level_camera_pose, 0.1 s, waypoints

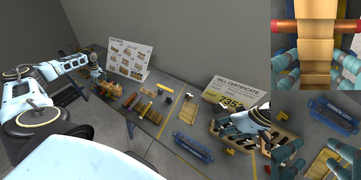R 378 399 111, 0 100 0, -100 0 9, 35, tips 18 -26 131, 19 25 131, -19 25 131, -19 -25 131. L -277 506 512, 1 100 0, -47 1 -88, 43, tips 19 29 130, 19 -31 131, -19 -31 131, -19 29 131. Base. Head 29 50. Camera 580, 0 76 65, 100 0 0
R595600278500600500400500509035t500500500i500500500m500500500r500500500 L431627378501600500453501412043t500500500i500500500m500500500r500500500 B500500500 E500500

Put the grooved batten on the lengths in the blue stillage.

R594600278501600499400501508034m500499500 L431627378500600500453500412050t500504500i500496500m500496500r500504500
